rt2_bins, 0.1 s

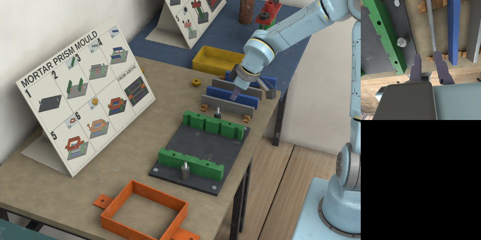R 461 -193 898, 34 0 -94, 0 -100 0, 25. Camera 102 1130 1893, 29 -72 -63, -92 -39 2

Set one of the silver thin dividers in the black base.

0 129 123 125 128 129 128 167
